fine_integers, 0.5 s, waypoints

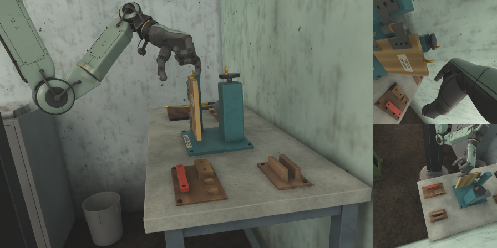R 517 134 264, 18 -67 -72, 97 23 3, 54, tips 20 3 149, 20 99 150, 8 53 90, -13 49 79. Camera 627 -657 339, -13 95 -27, 99 11 -8
51676,13408,26356,15391,19194,-5859,5412,2008,254,14858,1979,9896,14988,759,5256,8964,-1338,4881,7925

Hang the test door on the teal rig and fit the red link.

51602,5349,18356,15276,19242,-5889,2830,1947,2042,14859,2042,8012,14998,761,5254,8952,-1352,4854,7794
